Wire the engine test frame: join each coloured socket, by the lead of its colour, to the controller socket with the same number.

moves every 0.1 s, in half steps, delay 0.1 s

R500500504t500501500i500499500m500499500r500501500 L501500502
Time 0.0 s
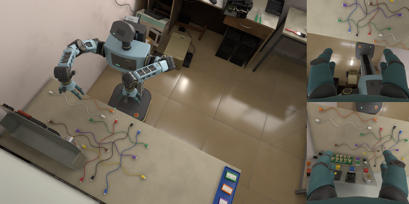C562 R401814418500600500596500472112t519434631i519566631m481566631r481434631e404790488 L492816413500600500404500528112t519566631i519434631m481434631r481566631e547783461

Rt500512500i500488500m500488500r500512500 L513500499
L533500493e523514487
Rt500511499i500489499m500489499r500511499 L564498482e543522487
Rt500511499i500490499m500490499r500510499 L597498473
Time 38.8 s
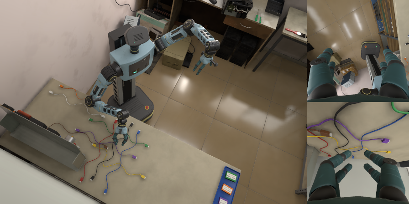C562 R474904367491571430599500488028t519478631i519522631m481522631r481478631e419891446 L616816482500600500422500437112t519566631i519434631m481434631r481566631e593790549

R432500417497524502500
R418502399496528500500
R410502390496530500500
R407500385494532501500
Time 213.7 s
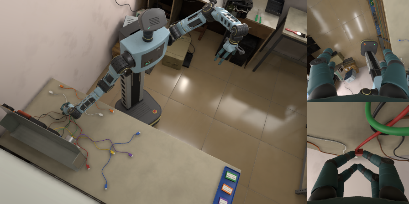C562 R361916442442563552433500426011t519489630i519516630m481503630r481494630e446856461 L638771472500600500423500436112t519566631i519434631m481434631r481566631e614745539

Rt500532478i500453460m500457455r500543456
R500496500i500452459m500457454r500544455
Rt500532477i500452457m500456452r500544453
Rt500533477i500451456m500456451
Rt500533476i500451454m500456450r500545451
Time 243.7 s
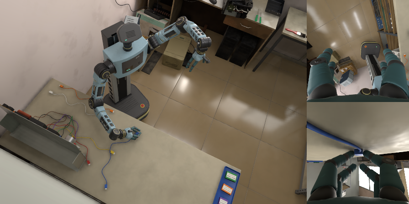C562 R508924395577558528466500594018t518486631i519520631m481511631r481490631e424895444 L604816488500600500422500437112t519566631i519434631m481434631r481566631e581790555

R499498503i500499500m500496500r500504500
Rm500496500r500504500
R498496501m500498500r500502500
R497490499t500512495i500481493m500483491r500517491
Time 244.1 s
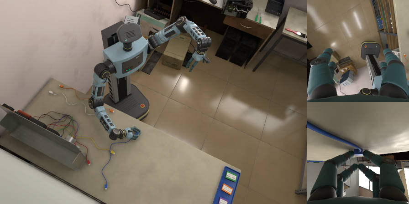C562 R508924395577558528466500594018t518485631i519519631m481507631r481493631e424895444 L604816488500600500422500437112t519566631i519434631m481434631r481566631e581790555

R493480499t500520490i500469484m500472481r500528481
R490462499i500471485m500473482r500527482
R487450498t500518491i500471484m500473482r500527481
R487450498i500470483m500472481r500528480
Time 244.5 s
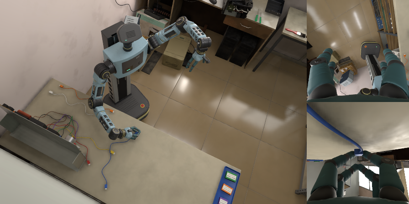C562 R507920395577558528466500594012t518488629i519516630m481505630r481495630e423895444 L604816488500600500422500437112t519566631i519434631m481434631r481566631e581790555

R490458499t501519491i500469483m500471480r500529480
R493472499t501520490i500468482m500470479r500530479
Ri500467481m500470478r500531478
Rt500521489i500466479m500469477r500531476
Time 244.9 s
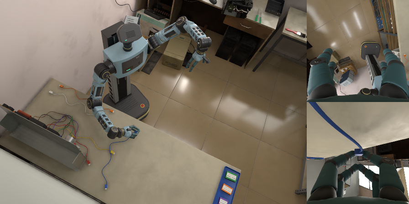C562 R505914394577558528466500594012t519488629i519516630m481505630r481495630e421894442 L604816488500600500422500437112t519566631i519434631m481434631r481566631e581790555

Ri500465478m500468475r500532475
Rt499522488i500464477m500467474r500533474
Rt500523487i500463476m500466473r500534473
R502496503500506500500t500524487i500462475m500465472r500535472
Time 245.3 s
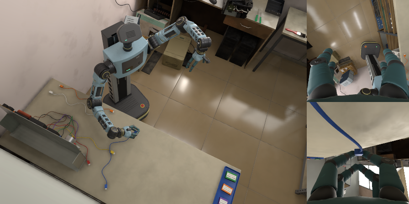C562 R505914394577558528466500594011t518489629i519516630m481505630r481496630e421893442 L604816488500600500422500437112t519566631i519434631m481434631r481566631e581790555

R506490503499514498500t500525486i500461473m500464470r500536470
R515482503499528498500t500525485i500460472r500537469
R524474505499540498500t500526485i500459471m500463468r500537468
R532466505501552497500t500526484i500458470m500462467r500538467e497524548
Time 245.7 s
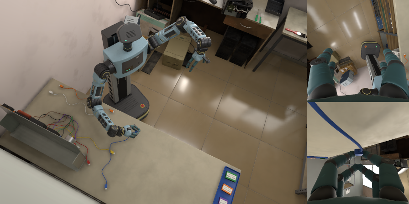C562 R507912394579557520475500597011t519489629i519516630m481505630r481496630e420894444 L604816488500600500422500437112t519566631i519434631m481434631r481566631e581790555

R536460507501560497500t500527484i500458469m500461466r500539466e504526553
R538458506501562497500t500528483i500457467m500461464r500539464e511528551
R538460506501562497500t500529481i500455464m500459461r500541460e519526546
R532464505500554496500t500530480i500454462m500459459r500541459e524522539
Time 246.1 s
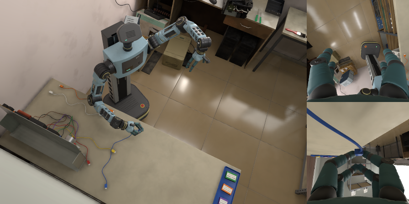C562 R513906394582557492509500600011t519489629i519516630m481505630r481496630e420898452 L604816488500600500422500437112t519566631i519434631m481434631r481566631e581790555

R525470504500544496500i500454461m500458458r500542458e527518531
R515478503499528498500t500531480i500453460m500458457r500542457e521512520
R507488501499516498500t500531479i500453458m500457456r500543455
Rt500532478i500452457m500457455r500543454
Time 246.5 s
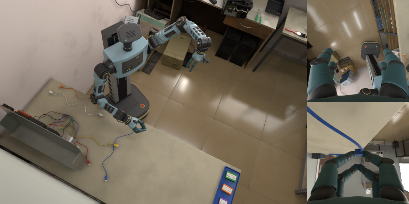C562 R517901394578556473533500594011t519489629i519516630m481505630r481496630e424902458 L604816488500600500422500437112t519566631i519434631m481434631r481566631e581790555

Ri501452455m500456453r500544452
Rt500533477i501451454m500456452r500544451
Rt500533476i501451453m500456451r500544450
B500500499
B499500492
B498500479
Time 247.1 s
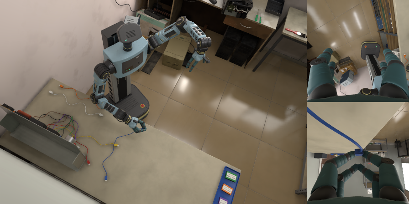C562 R517901394578555471535500594011t519489629i519516630m481505630r481496630e425902459 L604816488500600500422500437112t519566631i519434631m481434631r481566631e581790555

B496500462
R497498502 B494500448
B493499437
B492499430
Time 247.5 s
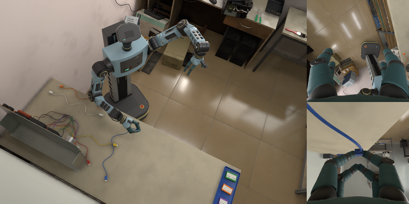C562 R503901392575555464543500590011t519489629i519516630m481505630r481496630e417902465 L598816477500600500417500445112t519566631i519434631m481434631r481566631e582790546

B492500426
B492500426
B492500429
B493500436
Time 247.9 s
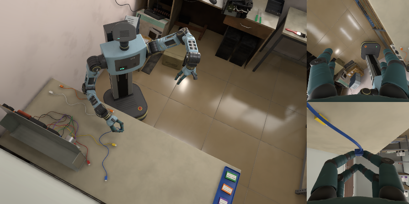C562 R472901391566555449561500579011t519489629i519516630m481505630r481496630e403902481 L582816455500600500407500463112t519566631i519434631m481434631r481566631e581790525

B494500447
B496499460
B497499476
B499500489
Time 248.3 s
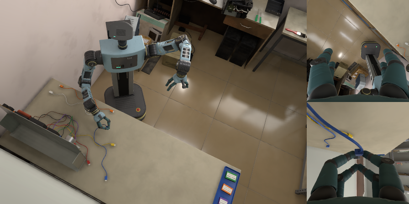C562 R448901395557555439573500568011t519489629i519516630m481505630r481496630e395902495 L567816440500600500402500479112t519566631i519434631m481434631r481566631e577790510

B501499489
B502497476
B503495459
B503493446
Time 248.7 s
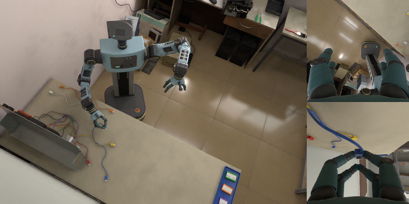C562 R441901397554555437576500565011t519489629i519516630m481505630r481496630e392902498 L563816436499600500401499483112t519566631i519434631m481434631r481566631e575790505

Rt500533477i501451452 B504491436
B504490429
B504490425
B504490426
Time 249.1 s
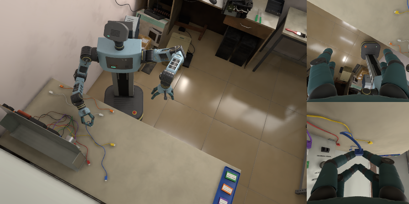C562 R414901402542555428586500551011t519489629i519516630m481505630r481496630e384902511 L540816419500600500400500501112t519566631i519434631m481434631r481566631e565790485

B504490431
B504491439
B503493450
B502496464
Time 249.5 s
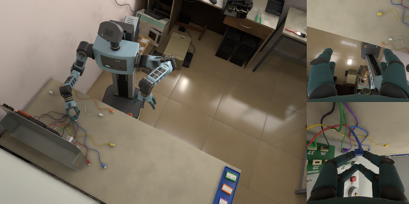C562 R384901413527555421595500532010t519489629i519516630m481505630r481496630e377902526 L511816405500600500402500521112t519566631i519434631m481434631r481566631e549790465

B501498480
hold
hold
Ri501451452
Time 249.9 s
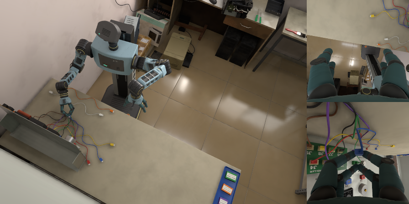C562 R375901419521555419597500525010t519489629i519516630m481505630r481496630e375902532 L501816402500600500404500528112t519566631i519434631m481434631r481566631e543790459

Rt499532478i501451452
Ri501451452
Ri501451452
Rt501533478i501451452
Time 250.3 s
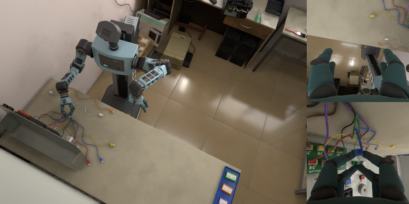C562 R375901419521555419597500526010t518489629i519516630m481505630r481496630e375902532 L501816402500600500404500528112t519566631i519434631m481434631r481566631e543790459

Ri501451452
Ri501451452
Ri501451451
hold
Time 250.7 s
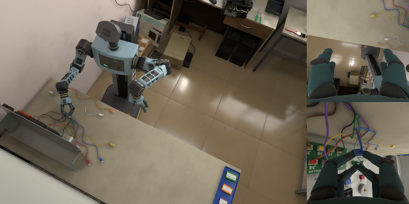C562 R375901419521555419597500526010t518489629i519516630m481505630r481496630e375902532 L501816402500600500404500528112t519566631i519434631m481434631r481566631e543790459

hold
R511486491500510500500
R521470477500520500500
R530450455500536500500
R531440437498550501500e559508409
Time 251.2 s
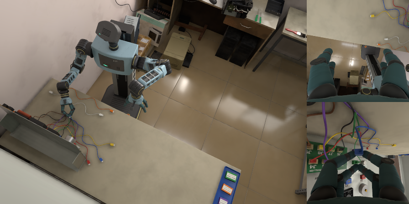C562 R376899417518555419598500521010t519489629i519516630m481505630r481496630e377903530 L501816402500600500404500528112t519566631i519434631m481434631r481566631e543790459

R516444415498560501500e570500389
R497458401496566500500t500532478i501451451e573488381
R472480389496566500500i501451451e561476380
R457500387497562502500i501451451e550466389
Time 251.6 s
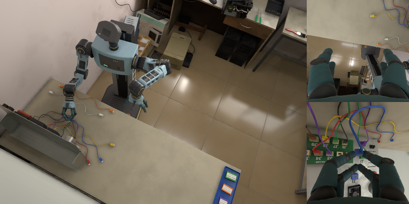C562 R379891404492555417600500490010t518489629i519516630m481505630r481496630e387903513 L502816402500600500404500528112t519566631i519434631m481434631r481566631e543790459

R454522402498548501500i501451451
R463538422498532501500i501451451
R471546445i501451451
R478546464i501451451
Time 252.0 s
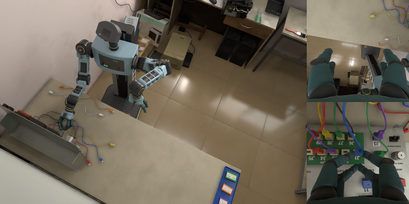C562 R372893386467554423592500461010t518489629i519516630m481505630r481496630e394898498 L502816401500600500404500528112t519566631i519434631m481434631r481566631e543790459

R485532481i501451451
Ri501451451
Ri501451451
Ri501451451
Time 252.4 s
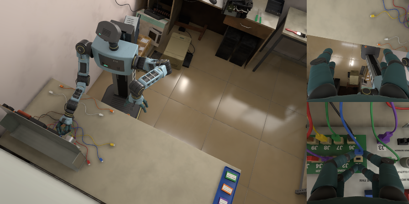C562 R369899381465554423591500458010t518489629i519516630m481505630r481496630e393896495 L501816402500600500404500528112t519566631i519434631m481434631r481566631e543790459

Ri501451451
Ri501451451
Ri501451451
Rt500532479i501451451
Ri502451451
R497498502i502451451
Ri502451450
Ri502451450
Ri502451451
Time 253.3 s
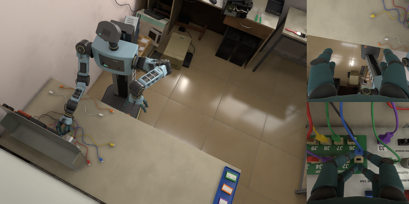C562 R369899381465554423591500459010t518489629i519516630m481505630r481496630e393896495 L502816402500600500404500528112t519566631i519434631m481434631r481566631e543790459

Ri502451451
Ri502451451
R500494500i502451450
R496484493498500497500i502451450
R493478488i502451450
R491480484498500497500i502451450
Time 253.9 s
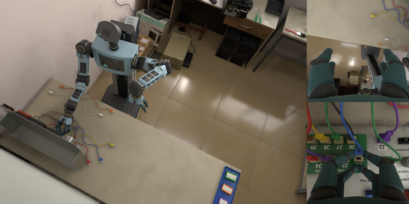C562 R369898380466554423591499459010t518489629i519516630m481505630r481496630e393896495 L502816402500600500404500528112t519566631i519434631m481434631r481566631e543790459

R491488484i502451450
R490494487499500498500i502451450
R492496491i502451450
R494498494i502451450
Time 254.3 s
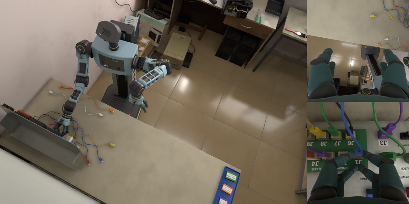C562 R367896377466554423591497459010t518489629i519516630m481505630r481496630e392894492 L502816402500600500404500528112t519566631i519434631m481434631r481566631e543790459

R496498498i502451450
R496500498i502451450
Ri502451450
Ri502451450
Ri502451450
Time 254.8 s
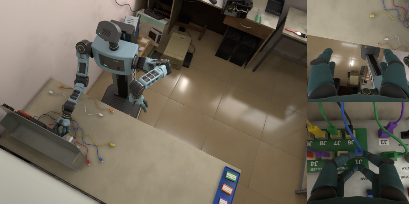C562 R367896377467554423591497459010t518489629i519515630m481505630r481496630e392893491 L502816402500600500404500528112t519566631i519434631m481434631r481566631e543790459

Ri502451450
Ri502451450
Ri502451450
R496500498i502451450
R493502492498500501500i502451450
R490504487497498502500i502451450
R488506484i502451450
R486506480497498502500i502452450
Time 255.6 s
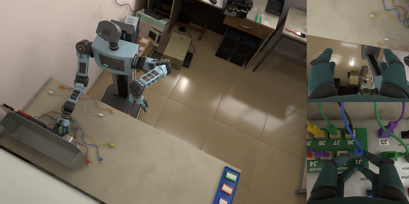C562 R367896376467553422591497459010t519489629i519515630m481505630r481496630e391893491 L502816402500600500404500528112t519566631i519434631m481434631r481566631e543790459

R486508480t500534475i500452456
hold
R488506484
hold
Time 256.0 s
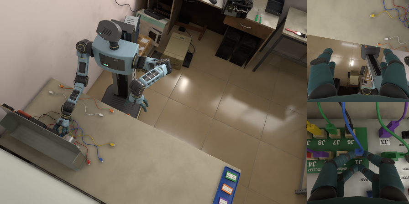C562 R366896376467553422592497460010t519490628i519516630m481505630r481496630e391892490 L502816403500600500404500528112t519566631i519434631m481434631r481566631e543790459

R489504485496500500500
hold
hold
hold
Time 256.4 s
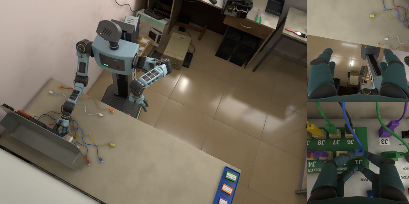C562 R366896376468553422592497460010t519490628i519516630m481505630r481496630e391892490 L502816403500600500404500528112t519566631i519434631m481434631r481566631e543790459

R487506482
R486506480497498502500
R486506480
hold
R489506481
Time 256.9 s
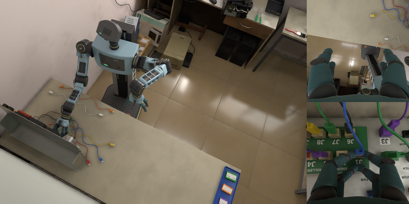C562 R366896375468552421592497461010t519490628i519517630m481505630r481496629e390892490 L502815403500600500404500528112t519566631i519434631m481434631r481566631e543790459

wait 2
R496504489503502501500t500526484i500458470m500462466r500538466
R502500495504506500500t500509496i500483493m500484491r500515491
R504500500t500499500i500501500m500501500r500499500
R506498503t500497500i500503500m500503500r500497500
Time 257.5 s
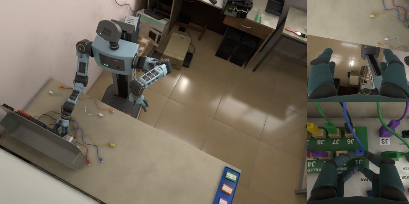C562 R366896375467553422592497460011t519490628i519517630m481505630r481496629e391892490 L502816402500600500404500528112t519566631i519434631m481434631r481566631e543790459

R505498504t500498500i500504500m500504500r500497500
Rm500502500
R503498505i500499500
R504498507i500496500r500499500
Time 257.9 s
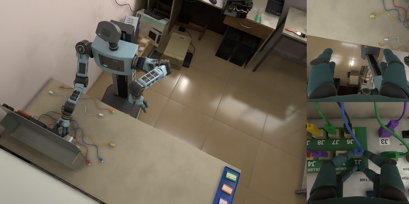C562 R367896375466553423591498459019t519485629i519520630m481509630r481492630e392892490 L501816401500600500404500528112t519566631i519434631m481434631r481566631e543790459

R510496522t500501499
R521492541502496503500t500496500i500501500m500508500r500492500
R534484568503482505500t500493501i500504501m500512501r500487501
R543478588505464504500t499492502m500511501r500488501
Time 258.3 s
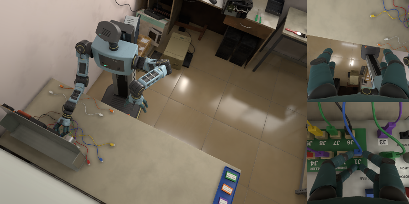C562 R368895378466553422591498459018t519484628i519518630m481511630r481490630e392894492 L501816401500600500404500528112t519566631i519434631m481434631r481566631e543790459

R548474601505446502500t499497502i500503501e467536580
R549474603504434500500t500499501m500504500e456528580
R553476601504428500500
R556480599506426499500i500501500r500499500
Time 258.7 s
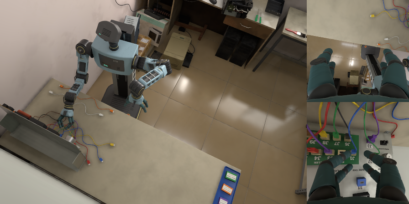C562 R376892394486555418599500483028t518478631i519521631m481521631r481479631e388900505 L502816402500600500404500528112t519566631i519434631m481434631r481566631e543790459

R566494592507426501500
R574508582508426502500e458500547
R584524572508426502500e471498537
R591532563506426503500e476498527
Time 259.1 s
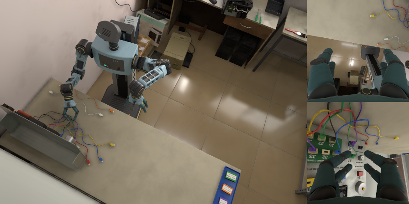C562 R387890409520558421597501525029t519478631i519522631m481522631r481478631e379901516 L501816402500600500404500528112t519566631i519434631m481434631r481566631e543790459

R595538559506426503500e480496518
R595540559506424503500e482494508
R595540559506424503500e486494499
R595540559506426503500e491494492
